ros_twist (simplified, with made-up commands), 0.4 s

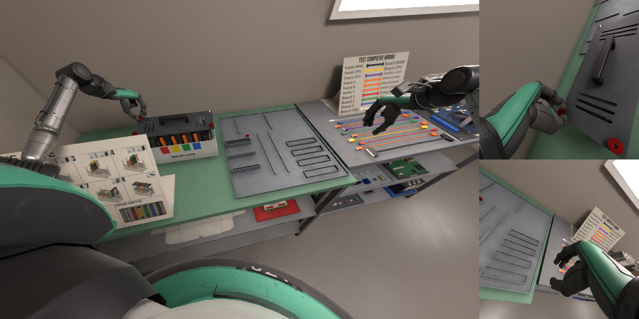R 609 -274 236, 0 -1 -100, 96 27 -1, 28, tips 15 25 124, 24 68 125, 7 68 125, -10 40 66, -21 39 60. L 504 578 184, -1 2 -100, -98 18 1, 10, tips 15 -32 124, 24 -56 125, 6 -58 125, -10 -40 61, -21 -39 55. Base. Head 17 49. Camera 85 23 571, 61 19 -77, 28 -96 -1

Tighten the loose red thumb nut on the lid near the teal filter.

right_twist: {linear: {x: 0.000, y: 0.000, z: 0.000}, angular: {x: 0.00, y: 0.00, z: 0.00}}
right_gripper: {position: 0.028}
right_thumb: {thumb_x: 0.000, thumb_y: 0.000, thumb_z: 0.000}
right_index: {index_x: 0.000, index_y: 0.000, index_z: 0.000}
right_middle: {middle_x: 0.000, middle_y: 0.000, middle_z: 0.000}
right_ring: {ring_x: 0.000, ring_y: 0.000, ring_z: 0.000}
right_little: {little_x: 0.000, little_y: 0.000, little_z: 0.000}
left_twist: {linear: {x: -0.003, y: 0.001, z: -0.003}, angular: {x: -0.01, y: 0.01, z: -1.12}}
left_gripper: {position: 0.000}
left_thumb: {thumb_x: -0.003, thumb_y: -0.001, thumb_z: -0.001}
left_index: {index_x: 0.000, index_y: 0.000, index_z: 0.000}
left_middle: {middle_x: 0.000, middle_y: 0.000, middle_z: 0.000}
left_ring: {ring_x: 0.000, ring_y: -0.001, ring_z: -0.004}
left_little: {little_x: -0.002, little_y: -0.001, little_z: -0.006}
cmd_vel: {linear: {x: 0.000, y: 0.000}, angular: {z: 0.000}}
head: {pan: 0.00, tilt: 0.00}
